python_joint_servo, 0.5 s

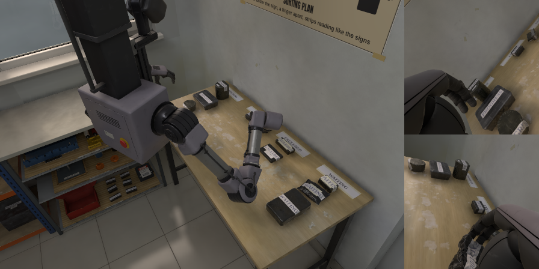R joints 6 37 122 61 -83 0, 456 -291 129, -11 24 -97, 87 49 2, 57, tips 15 13 125, 24 85 126, 5 85 126, -11 41 65, -27 38 59. L joints 8 44 131 53 -72 -8, 499 310 225, 31 -3 -95, -75 61 -26, 58, tips 15 -10 125, 24 -83 125, 5 -83 125, -11 -40 66, -27 -37 60. Torso joints 390. Base. Camera -483 -772 1075, 57 50 -66, 60 -80 -9
right.servo_j([0.096, 0.649, 2.123, 1.064, -1.442, 0.007])
right.gripper.move(0.057)
right.move_thumb(0.015, 0.013, 0.125)
right.move_index(0.024, 0.085, 0.126)
right.move_middle(0.005, 0.085, 0.126)
right.move_ring(-0.011, 0.041, 0.065)
right.move_little(-0.027, 0.038, 0.059)
left.servo_j([0.134, 0.771, 2.283, 0.931, -1.251, -0.147])
left.gripper.move(0.058)
left.move_thumb(0.015, -0.010, 0.125)
left.move_index(0.024, -0.083, 0.125)
left.move_middle(0.005, -0.083, 0.125)
left.move_ring(-0.011, -0.040, 0.066)
left.move_little(-0.027, -0.037, 0.060)
torso.move(0.390)
base.move(0.000, 0.000, 0.000)

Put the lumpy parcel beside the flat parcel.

right.servo_j([-0.024, 0.749, 2.151, 1.120, -1.349, -0.556])
right.gripper.move(0.042)
right.move_thumb(0.015, 0.015, 0.125)
right.move_index(0.024, 0.083, 0.126)
right.move_middle(0.005, 0.083, 0.125)
left.servo_j([0.134, 0.770, 2.284, 0.930, -1.252, -0.147])
left.move_ring(-0.011, -0.040, 0.065)
